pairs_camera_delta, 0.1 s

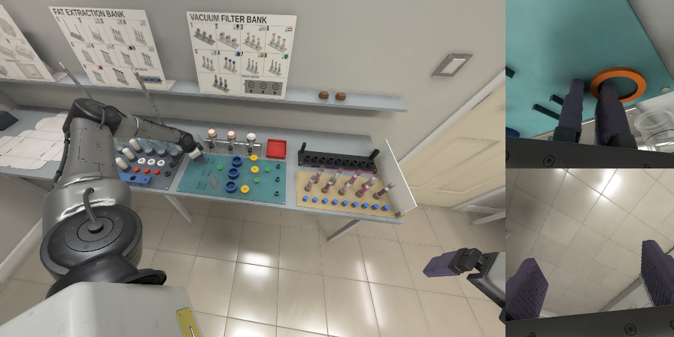R 329 194 249, 0 58 81, 57 67 -48, 94. L -284 -57 917, 22 45 86, -53 -69 50, 16. Head 55 54. Camera 1515, 0 -58 -81

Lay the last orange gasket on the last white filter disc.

R: position x=+0 y=+0 z=+0 | L: position x=-1 y=-7 z=-10 rotation rx=-1.0 ry=-0.9 rz=+1.3 grip=+40
